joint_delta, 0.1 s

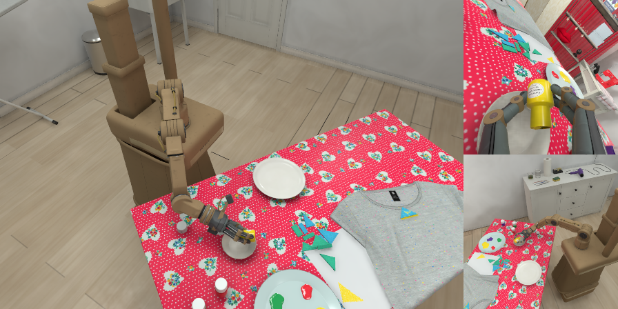R joints 49 80 57 81 66 -107, 531 -261 67, 93 17 -31, 35 -66 66, 27, tips 0 -23 122, 10 20 123, -10 18 123. Torso joints 361. Camera 689 -654 879, -33 59 -73, 86 51 2

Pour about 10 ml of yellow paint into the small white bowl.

R513555433485563491485t500512496i500489497m500490497
